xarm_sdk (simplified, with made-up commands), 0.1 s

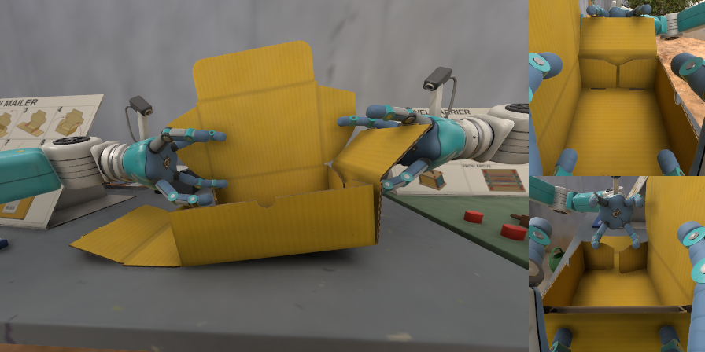R 439 -143 146, 5 99 -11, 70 -11 -70, 121, tips 0 -69 125, 66 0 125, 0 65 126, -68 0 125. L 448 80 123, -3 -100 -2, -70 1 71, 105, tips 0 59 123, 60 0 123, 0 -59 123, -60 0 123. Base. Head 0 12. Camera 170 -1 162, 98 0 -20, 0 -100 0
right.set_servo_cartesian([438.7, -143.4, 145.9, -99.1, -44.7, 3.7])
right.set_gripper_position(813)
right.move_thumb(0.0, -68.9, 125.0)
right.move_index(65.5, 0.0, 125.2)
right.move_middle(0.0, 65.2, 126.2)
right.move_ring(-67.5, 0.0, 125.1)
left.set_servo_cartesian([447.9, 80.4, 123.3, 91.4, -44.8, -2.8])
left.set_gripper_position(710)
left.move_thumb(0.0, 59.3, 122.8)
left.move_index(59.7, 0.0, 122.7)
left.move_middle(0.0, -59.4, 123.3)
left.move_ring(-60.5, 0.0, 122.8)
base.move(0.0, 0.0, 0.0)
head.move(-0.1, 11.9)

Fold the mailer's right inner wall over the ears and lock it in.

right.set_servo_cartesian([438.9, -146.0, 130.6, -98.0, -44.8, 3.1])
right.set_gripper_position(707)
right.move_thumb(0.0, -68.7, 125.2)
right.move_index(65.6, 0.0, 125.1)
right.move_middle(0.0, 57.2, 128.0)
right.move_ring(-57.3, 0.0, 127.7)
left.set_servo_cartesian([448.3, 79.6, 109.1, 90.4, -42.7, -2.5])
left.set_gripper_position(849)
left.move_thumb(0.0, 59.4, 122.6)
left.move_index(59.8, 0.0, 122.6)
left.move_middle(0.0, -79.9, 115.8)
left.move_ring(-62.9, 0.0, 122.5)
